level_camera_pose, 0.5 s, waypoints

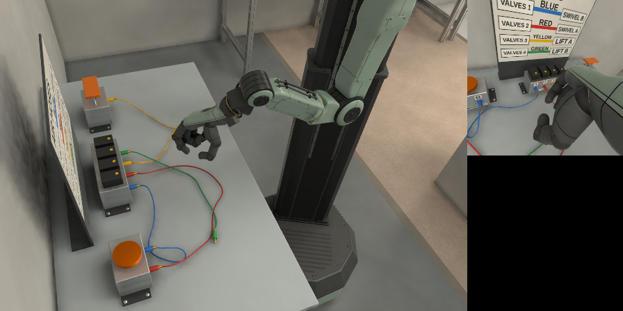R -65 791 715, -14 94 -31, -91 0 41, 14, tips 22 33 128, 23 79 131, 8 53 89, -13 48 80. Base. Camera 1013, 4 74 67, 100 -5 0
R484698429486594469409500541014t500500500i500500500m500500500r500500500 B500500500

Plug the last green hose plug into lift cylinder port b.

R484728429i501500500
